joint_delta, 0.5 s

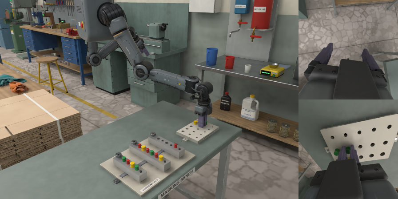R joints 18 17 46 60 14 -85 9, 382 -643 852, 0 0 -100, -95 -32 0, 15. L joints -9 -5 4 135 -45 -92 38, 430 202 1084, 57 0 -82, 0 -100 0, 94. Torso joints 577. Base. Camera -405 -1616 1526, 40 83 -39, 90 -44 -2

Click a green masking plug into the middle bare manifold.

R482498501561505451494485 L500500499500500500501500 B500500500
